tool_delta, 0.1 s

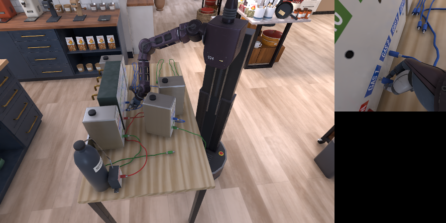R -276 898 905, -55 55 -63, -17 66 73, 3, tips 11 30 105, 16 52 107, 6 38 53, -9 36 47, -18 35 43. Base. Camera 1830, 0 71 70, 100 0 0

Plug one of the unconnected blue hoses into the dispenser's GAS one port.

R505500503500500500497t504527488i502472486m500500500r500499500l500500500 B500500500
